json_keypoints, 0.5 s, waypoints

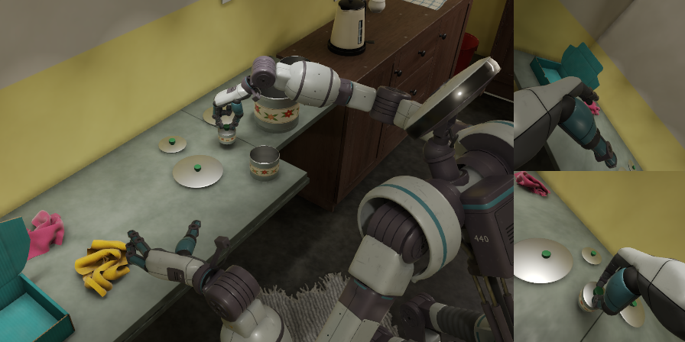R 933 112 89, 4 4 -100, 77 64 5, 6, tips 21 39 152, 24 77 154, 9 56 79. L 413 648 313, 88 -43 -20, -43 -90 6, 119, tips 21 13 152, 30 -130 154, 6 -130 154. Base. Camera -382 1009 1205, 60 -47 -64, -62 -79 0
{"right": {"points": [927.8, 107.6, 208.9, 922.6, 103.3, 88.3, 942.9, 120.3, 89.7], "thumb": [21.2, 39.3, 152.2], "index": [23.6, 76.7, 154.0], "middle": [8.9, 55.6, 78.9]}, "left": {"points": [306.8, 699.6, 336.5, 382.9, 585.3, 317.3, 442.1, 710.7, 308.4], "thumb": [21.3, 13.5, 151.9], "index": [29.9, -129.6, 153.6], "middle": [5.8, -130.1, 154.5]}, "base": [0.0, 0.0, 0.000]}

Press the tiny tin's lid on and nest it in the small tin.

{"right": {"points": [927.3, 107.5, 224.0, 925.2, 105.6, 103.6, 940.5, 118.4, 104.8], "thumb": [23.3, 54.4, 148.0], "index": [25.7, 61.2, 148.8]}, "left": {"points": [306.3, 699.6, 336.3, 382.5, 585.4, 317.1, 441.6, 710.8, 308.2]}, "base": [-0.1, -0.1, 0.000]}
